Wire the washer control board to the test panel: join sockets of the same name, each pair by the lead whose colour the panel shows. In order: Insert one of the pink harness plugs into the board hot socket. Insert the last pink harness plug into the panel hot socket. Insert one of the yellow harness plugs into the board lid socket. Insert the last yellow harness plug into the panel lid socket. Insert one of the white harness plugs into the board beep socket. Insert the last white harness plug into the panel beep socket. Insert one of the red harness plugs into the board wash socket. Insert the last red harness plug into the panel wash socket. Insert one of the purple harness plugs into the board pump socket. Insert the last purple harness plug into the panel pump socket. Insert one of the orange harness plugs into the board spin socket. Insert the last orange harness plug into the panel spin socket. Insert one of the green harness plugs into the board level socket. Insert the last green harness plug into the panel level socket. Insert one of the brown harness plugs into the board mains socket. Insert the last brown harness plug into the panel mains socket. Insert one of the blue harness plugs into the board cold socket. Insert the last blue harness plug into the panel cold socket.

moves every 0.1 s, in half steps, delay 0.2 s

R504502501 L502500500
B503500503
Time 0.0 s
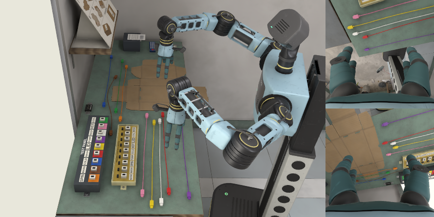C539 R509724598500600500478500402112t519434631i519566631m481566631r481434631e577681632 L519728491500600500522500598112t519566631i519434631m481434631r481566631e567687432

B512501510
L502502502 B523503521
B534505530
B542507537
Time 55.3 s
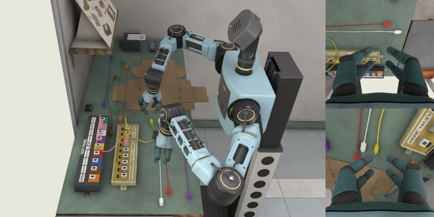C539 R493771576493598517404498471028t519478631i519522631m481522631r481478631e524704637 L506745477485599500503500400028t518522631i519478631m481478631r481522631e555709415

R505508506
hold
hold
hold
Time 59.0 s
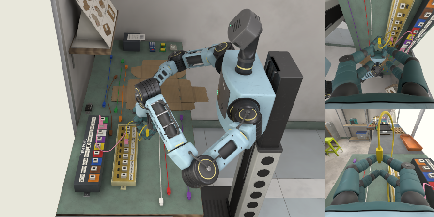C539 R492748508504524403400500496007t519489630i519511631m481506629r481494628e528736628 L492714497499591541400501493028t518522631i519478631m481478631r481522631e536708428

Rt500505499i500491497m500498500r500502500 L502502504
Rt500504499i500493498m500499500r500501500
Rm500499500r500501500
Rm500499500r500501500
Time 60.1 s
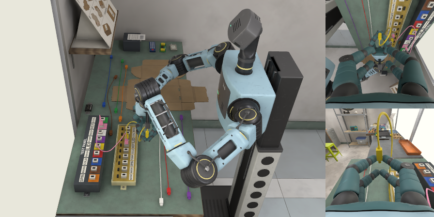C539 R492748507503521402400500497008t519488631i519512632m481508630r481492630e529738627 L492715498499591542400500496028t518522631i519478631m481478631r481522631e536708428

Rm500501500
Ri500496498
Rm500501501r500499501 L504510504502500502500t500497499i500504499m500504499r500495499
Ri500496499 L505528510504500502500t500491497i500513496m500513496r500486495
Rr500499501 L504554518508498503500t500496499i500506498m500506498r500493498e519520486
Rt500502499m500501500 L502580526510496503500t500491497i500514495m500514495r500485495
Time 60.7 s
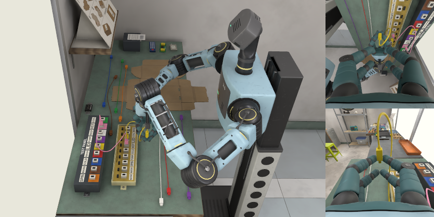C539 R492748507503521402400500497008t519488631i519512632m481509631r481491630e529738627 L492716498498590543400500496021t518519630i519482630m481482630r481518630e537709427

L501594534510494503500t500504502i500494502m500495502r500506502
L501592538508496503500t500504502i500493503
L501576538t500507502
L501556530t500504502
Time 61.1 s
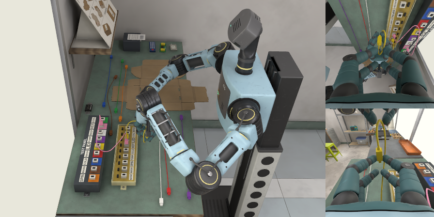C539 R492748507503521402400500497009t519487631i519512632m481510631r481491631e529738627 L492729503496588548400499494016t518517630i519485630m481485629r481514629e540714425

L502536520t500496501i500504501m500503501r500497501
L503522512t500495500i500505500
Rt500503499 L503510506t500493499i500506500m500504500
Ri500495498m500499499 Lt500493500i500506500m500505500r500495500
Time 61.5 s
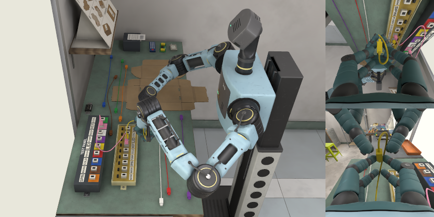C539 R492748507503521402400500497009t519487631i519512632m481510631r481491631e529738627 L492736507495587548400498494017t518517632i519484631m481484631r481516631e540717426

Lt500496500i500503500m500503500r500497500
Rm500499500 Lt500491497i500514494m500513495r500487495
Rt500502500i500497499m500501501r500499500 Lt500499499i500504499m500503500r500497500
R502498502t500497500i500501499m500505501r500495500 Lt500493497i500511496m500507497r500493497
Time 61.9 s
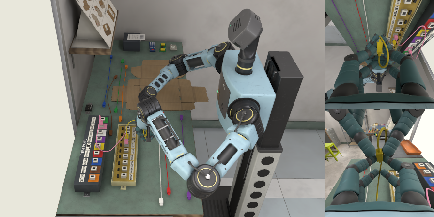C539 R492748507503521402400500497008t518488631i519512632m481509630r481491631e529738627 L492736507495587548400498493009t518512631i519487632m481489630r481511631e540718426

R501498512t500493500i500506499m500510501r500491500 Lt500488495i500518492m500512494r500488494
R502494528t500492500i500508499m500510500r500490500 Lt500484493i500524488m500518490r500482490
R503490554505498506500t501492500 Li500523488m500515491r500484491
R503488584511494515500t500496500m500504500e519464559 L502502502i500522489m500514492r500486492
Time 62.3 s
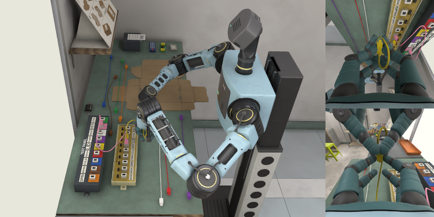C539 R492748508503521402400500497018t518482631i519517631m481516631r481484631e529738628 L492736507495587549400498493006t518511631i519488631m481494629r481506629e540718426

R507486604523488528500t500497500i500503500m500503500r500497500 L495502508500492498500t500478488i500533479m500525483r500475483
R510488612536482543500t500499500 L479502518496480496500t500469479i500544463m500536469r500464469
R514492611545478554500m500502500 L451504536491458493500i500545462m500536468r500463468
R516494611552476562500r500499500 L419506557485430489500t500469479m500536468
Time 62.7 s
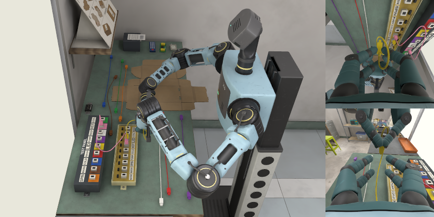C539 R492746522504531405401489492027t518478631i519521631m481521631r481479631e533731638 L491736508494587548401499490005t518510630i519488631m481495628r481505628e539718427

R516496609554472564500 L390506576481406488500r500464468
R516498609556468563500 L371508584481388488500
R516498609557464559500 L358510573483378493500
R518498609559458555500 L352516549490374501500
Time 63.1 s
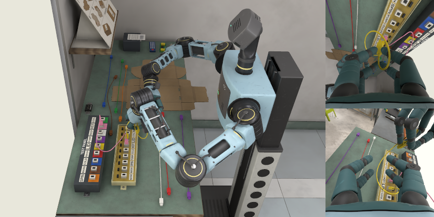C539 R494745537502554416410464475028t519478631i519522631m481522631r481478631e536722646 L478737516485591538410503456005t518509630i519488631m481495628r481505628e531717435

R517498607561454553500 L349522519495374508500
R517498605561452551500 L349530493499378514500
R517498603562450547500 L364542480499394516500
R517498603562448541500 L392558479501418516500e484496572
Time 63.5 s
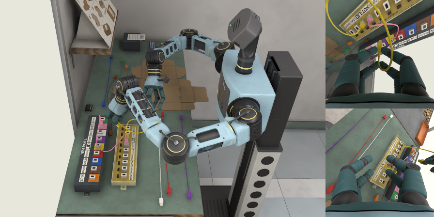C539 R497745557497579439436452440028t519478631i519522631m481522631r481478631e542713653 L451741523467593513464501407005t518509630i519488631m481495628r481505628e517711459

R517498605563444535500e513466513 L424574483501446514500
R517498605565442530500 L453584488
R519498601565440526500 L475580492
R516498597562442523500 L488568495
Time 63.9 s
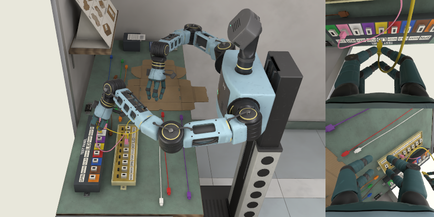C539 R499745574492594467467466412028t519478631i519522631m481522631r481478631e545707656 L436751520459591500500500400005t518509630i519488631m481495628r481505628e515712469

R515500583556450517500 L496548496500498502500
R512500567543462514500
R510500543531474509500
R506500524
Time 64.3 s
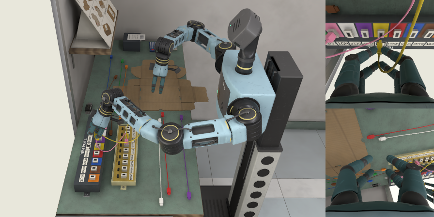C539 R501745589487599493496492400028t519478631i519522631m481522631r481478631e548705657 L434760520458591499502500400005t518509630i519488631m481495628r481505628e516716470

L502502496
hold
hold
hold
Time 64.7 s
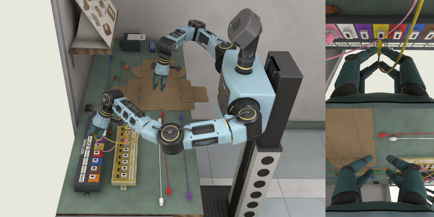C539 R502745592485599499503500400028t519478631i519522631m481522631r481478631e548705657 L434760519457591499502500400005t518509630i519488631m481495628r481505628e516716470

hold
hold
R504502498
R504502496 L502500496
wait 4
L506504497501502508500
L508508495504502518500
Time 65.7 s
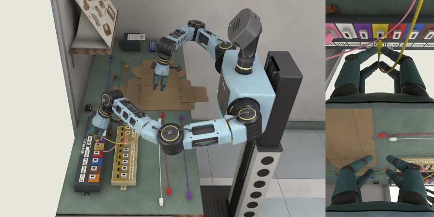C539 R502745592485599500503500400028t519478631i519522631m481522631r481478631e548705657 L433760519457591499502500400005t518509630i519488631m481495628r481505628e516716470

L510510495506504524500
L512512495506504528500
L512512495506504528500
L512514495506504528500
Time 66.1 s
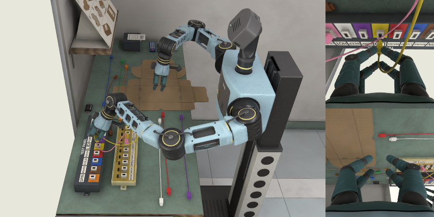C539 R502745592485599499503500400028t519478631i519522631m481522631r481478631e548705657 L434761519448585502501502400005t518509630i519488631m481495628r481505628e517719464

L512512495508504527500
L512512497508504525500
L508514497506502520500
L506516497
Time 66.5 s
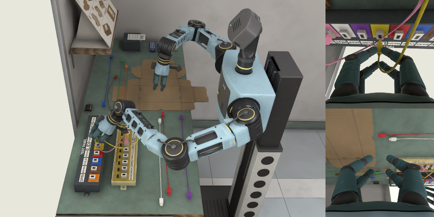C539 R502745592485599499503500400028t519478631i519522631m481522631r481478631e548705657 L435763518436577506498506400005t518509630i519488631m481495628r481505628e521723457

L504516498
L504518500
L502516498
L502518498
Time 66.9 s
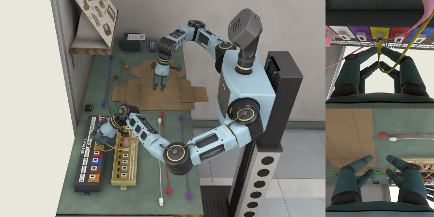C539 R502745592485599500503500400028t519478631i519522631m481522631r481478631e548705657 L436764518432573507497507400005t518509630i519488631m481495628r481505628e522725455

R500502498
hold
hold
L496508498
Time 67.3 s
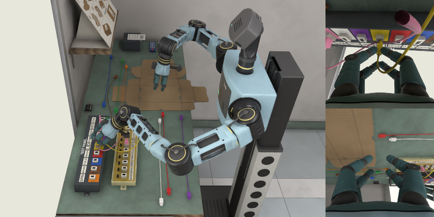C539 R502745592485599500503500400028t519478631i519522631m481522631r481478631e548705657 L436765518432573507497507400004t518508629i519488631m481495628r481505628e522725455

L496500498
L496488498
L498476498
L500470498
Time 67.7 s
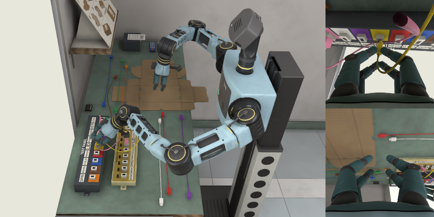C539 R502745592485599500503500400028t519478631i519522631m481522631r481478631e548705657 L436764518433573507497507400005t518508629i519488631m481495628r481505628e522725455

L504470500
hold
hold
hold
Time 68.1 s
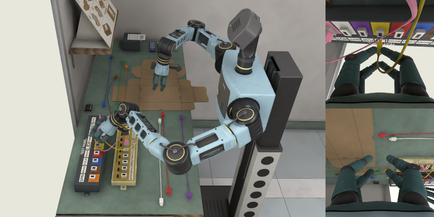C539 R502745592485599500503500400028t519478631i519522631m481522631r481478631e548705657 L436761518432573507497507400005t518508629i519488631m481495628r481505628e522724455

L500500498
hold
hold
L494496497506500497500
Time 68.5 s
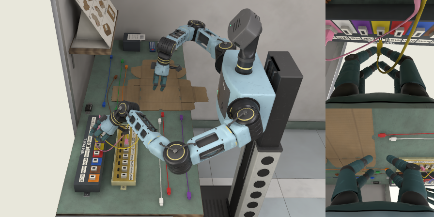C539 R502745592485599500503500400028t519478631i519522631m481522631r481478631e548705657 L436760518432573507497507400005t518508629i519488631m481495628r481505628e521723455

L486492495512498495500
L480494496
L482502498
L488516499504500500500
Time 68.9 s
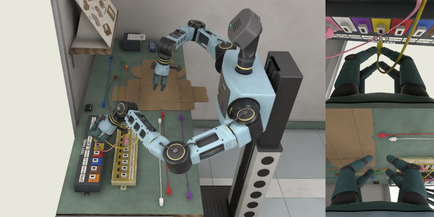C539 R502745592485599500503500400028t519478631i519522631m481522631r481478631e548705657 L434759518434574510498511401005t518508629i519488631m481495628r481505628e521723455

L496526498
L500532498
L504530498
L510524499
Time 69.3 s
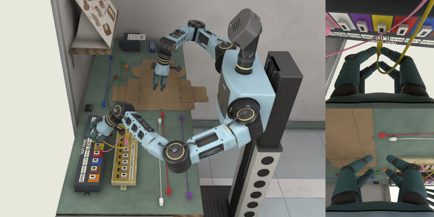C539 R502745592485599500503500400028t519478631i519522631m481522631r481478631e548705657 L432762518434574511498513401005t518508629i519488631m481495628r481505628e521724456

L518514498
L524506500
L526502500
L518502498
